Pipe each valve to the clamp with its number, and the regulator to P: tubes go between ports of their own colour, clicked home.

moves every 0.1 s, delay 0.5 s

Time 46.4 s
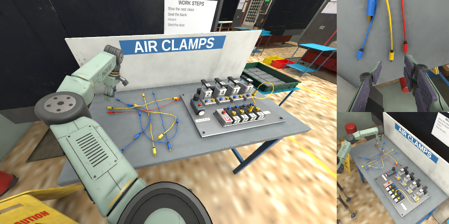C545 R415600385465593490492486401045e434553301 E496544

R493522499498503506500
R495517499
R497512500
R498507500
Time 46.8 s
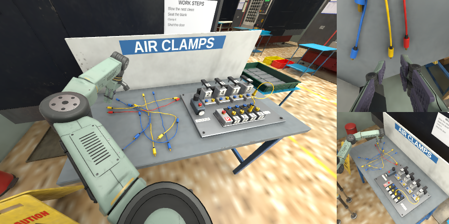C545 R411606385449585488489479403025e435554302 E496544

R499504500501500500476
R500502500
hold
hold
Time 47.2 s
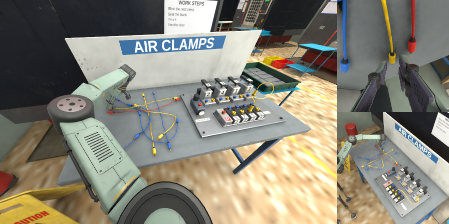C545 R408615385438578487487474404024e435557303 E496544

hold
hold
hold
hold
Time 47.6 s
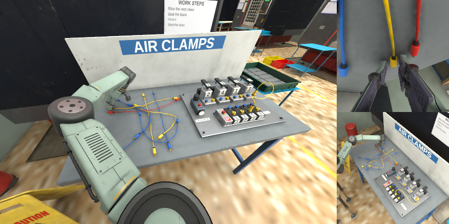C545 R407617385438578488487475404020e434558303 E496544

hold
R500495500
R500489500
R500483500
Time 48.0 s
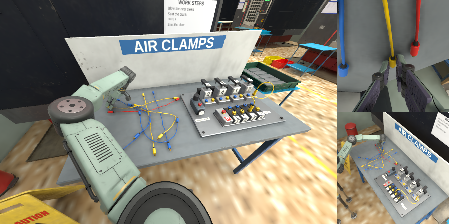C545 R407617385438578488487475404013e434558303 E496544

R500481500
R500487500
R500495500
hold
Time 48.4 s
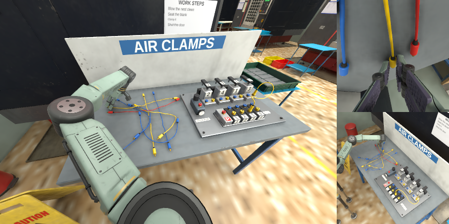C545 R407616385438578488487474404012e434558303 E496544

hold
R507486499
R516472499
R523461501
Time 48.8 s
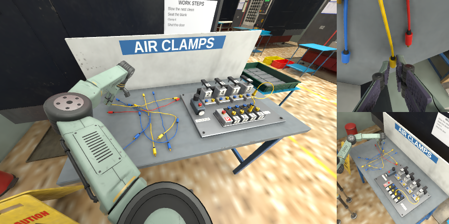C545 R407610385439578488487475404012e435555303 E496544

R525458504
R526455511499502500500
R523458518499505500500
R519470532500508500500
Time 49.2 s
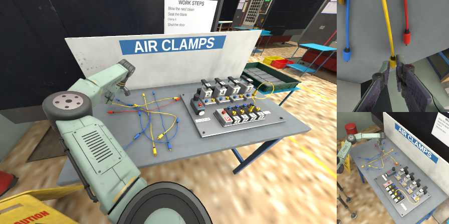C545 R410606384438578488487475404012e436553302 E496544

R513486543500510501500
R508503551500512501500
R503516550501514501500
R495529540502514501500
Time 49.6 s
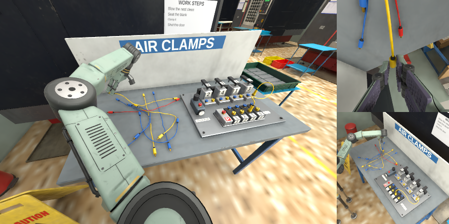C545 R420588388438578489484474405012e441545305 E496544

R487540529501513501500
R481547521501512501500
R478548515501511501500
R480541509501508500500
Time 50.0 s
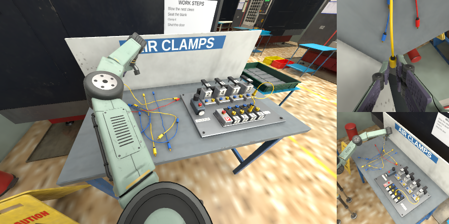C545 R425583406438578497470473408012e455546316 E496544

R484534505501505500500
R491527503
R496521501500501500500
R499514500
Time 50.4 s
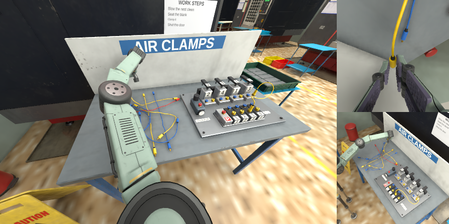C545 R419600417437577509455474415012e458556321 E496544

R499509500
R500505500
hold
hold
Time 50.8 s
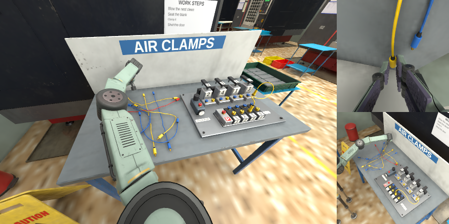C545 R414613420438577514450474417012e453563321 E496544

hold
R500500500500500500510
hold
hold
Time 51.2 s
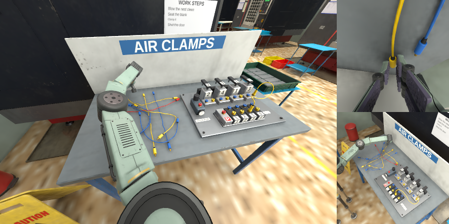C545 R414617420438577514449474418012e453565321 E496544

hold
R504493499
R512481497
R522466495
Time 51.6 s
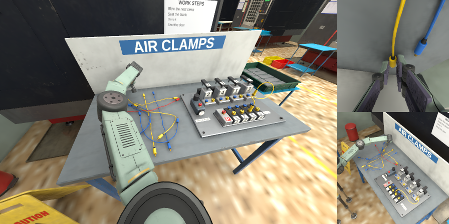C545 R414617420438577514449474418016e453565321 E496544

R529456493e502476496
R529461485501498498500e495477492
R525475472502494495500
R521486459505487490500
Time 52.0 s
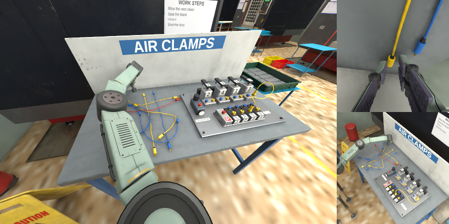C545 R415615419438577514450474418023e453564320 E496544

R523491449507480485500
R526493443507474482522
R527494441507470481500
R526494443505467482500
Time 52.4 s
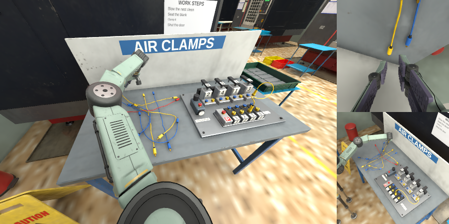C545 R427599414439578514451477416023e452555317 E496544

R525495444501465484500
R525496446498464486500
R527498444496463489500
R528500442494464493500
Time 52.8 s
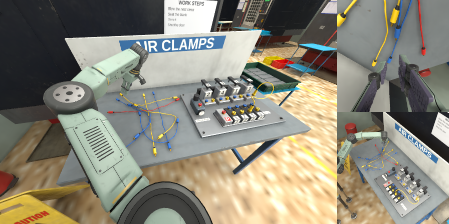C545 R437595393453588507475494403025e440548305 E496544

R529502441492466497500
R527506444491470499500
R524510452492477501500
R517514465494484501500
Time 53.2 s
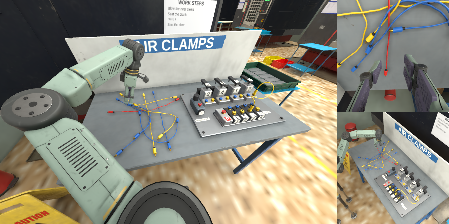C545 R448593370473596492524498403045e431546293 E496544

R511517478495489501500
R506515489497494500500
hold
R501502499499499500500
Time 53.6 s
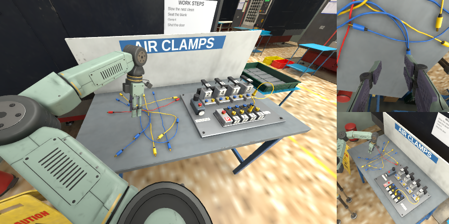C545 R460594346484595473564489424045e427544284 E496544

hold
hold
R496507494494501500479
R493516488488501501500
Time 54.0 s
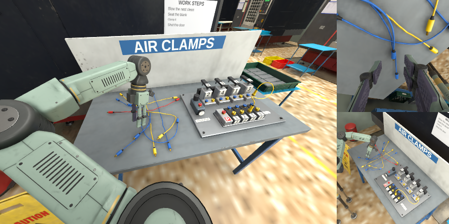C545 R464600338487593466574487434045e425545281 E496544

R493524488485501503500e506503514
R494526490485501503500e509500517
R496524492490501502500e505503511
R497520494e499508503
